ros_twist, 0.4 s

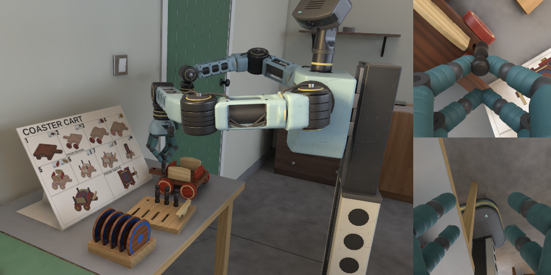R 561 -224 158, 1 -1 -100, -30 -95 0, 47, tips 19 -32 131, 19 32 131, -19 31 131, -19 -31 131. L 533 91 128, 0 1 -100, 73 69 0, 6, tips 18 10 130, 19 -13 130, -19 -4 129, -19 6 129. Base. Camera 91 1117 533, 26 -92 -28, -96 -28 5

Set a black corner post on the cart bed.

right_twist: {linear: {x: 0.000, y: 0.000, z: 0.000}, angular: {x: 0.00, y: 0.00, z: 0.00}}
right_gripper: {position: 0.047}
right_thumb: {thumb_x: 0.000, thumb_y: 0.000, thumb_z: 0.000}
right_index: {index_x: 0.000, index_y: 0.000, index_z: 0.000}
right_middle: {middle_x: 0.000, middle_y: 0.000, middle_z: 0.000}
right_ring: {ring_x: 0.000, ring_y: 0.000, ring_z: 0.000}
left_twist: {linear: {x: 0.000, y: -0.007, z: -0.002}, angular: {x: 0.00, y: 0.00, z: -0.01}}
left_gripper: {position: 0.000}
left_thumb: {thumb_x: 0.000, thumb_y: 0.000, thumb_z: 0.000}
left_index: {index_x: 0.000, index_y: 0.000, index_z: 0.000}
left_middle: {middle_x: 0.000, middle_y: 0.000, middle_z: 0.000}
left_ring: {ring_x: 0.000, ring_y: 0.000, ring_z: 0.000}
cmd_vel: {linear: {x: 0.000, y: 0.000}, angular: {z: 0.000}}
